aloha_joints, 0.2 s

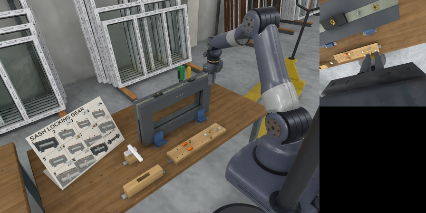R joints 20 44 69 0 67 -20, 556 -177 1041, -1 0 -100, 1 -100 0, 13. Torso joints 588. Base. Camera -145 659 1629, 68 -46 -57, -59 -81 -6
[0.344, 0.769, 1.211, 0.000, 1.171, -0.354, 0.12, 0.588, 0.000, 0.000, 0.000]

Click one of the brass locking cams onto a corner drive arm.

[0.318, 0.851, 0.988, 0.001, 1.312, -0.329, 0.00, 0.588, 0.000, 0.000, 0.000]
